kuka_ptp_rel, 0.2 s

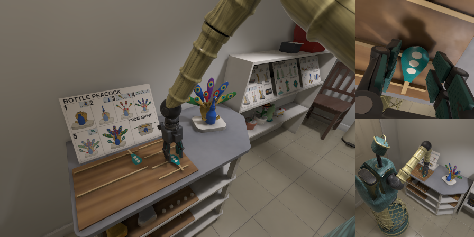R joints 122 1 16 102 -25 -33 -154, 690 -95 824, -14 -1 -99, 9 -100 0, 49. Torso joints 677. Base. Camera 204 158 1376, 74 -40 -54, -45 -89 4

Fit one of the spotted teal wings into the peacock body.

PTP_REL {A1 -0.69, A2 -0.08, A3 -0.16, A4 -0.19, A5 -0.21, A6 0.52, A7 0.10}
